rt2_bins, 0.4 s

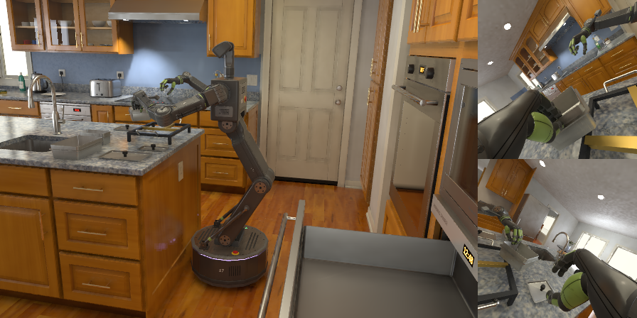R 563 -336 1171, 25 55 -80, 57 58 58, 35, tips 15 22 125, 24 71 126, 6 72 125, -10 40 66, -22 39 60. L 581 38 1089, 25 -47 -84, -42 73 -53, 0, tips 15 -42 123, 20 -54 126, 3 -54 125, -12 -57 121, -27 -48 109. Base. Camera -519 2397 1487, 19 -95 -27, -98 -20 2

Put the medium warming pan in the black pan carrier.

0 128 128 128 128 128 128 162 128 128 128 128 128 128 128 128 128 128 128 128 128 128 128 107 110 134 124 123 71 255 128 128 128 128 128 128 128 128 128 128 128 128 128 128 128 128 128 128
